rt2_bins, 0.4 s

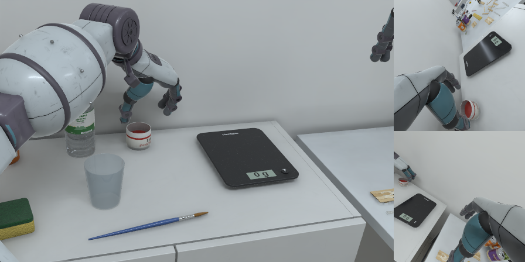R 733 -360 274, 0 0 -100, 100 0 0, 119, tips 21 -14 152, 30 130 154, 6 130 155. L 958 77 100, 32 12 -94, -34 94 0, 81, tips 21 -7 154, 30 -109 155, 6 -109 154. Camera 37 273 579, 83 -28 -48, -29 -96 7

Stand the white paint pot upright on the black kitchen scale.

0 128 128 128 128 128 128 0 128 128 128 128 128 128 128 128 128 129 129 124 128 128 128 77 128 129 128 128 128 128 128 128 128
